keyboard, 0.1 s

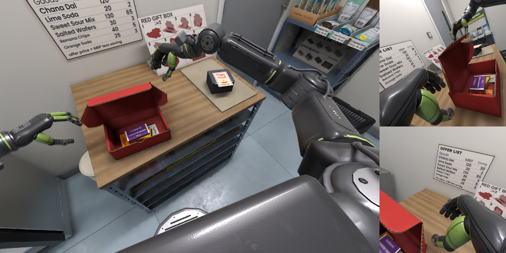R -110 336 491, -50 86 -13, -64 -26 72, 48, tips 15 15 124, 21 78 125, 4 78 125, -13 79 122, -28 81 109. L -399 435 291, 42 84 34, -34 49 -80, 48, tips 15 -15 124, 21 -78 125, 4 -78 125, -12 -78 121, -28 -81 109. Base. Head -20 54. Camera 1431, 0 81 59, 100 0 0

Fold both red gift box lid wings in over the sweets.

R> d3 f7 w4 q1 j2 L> a3 r5 w10 k1 q2 l3
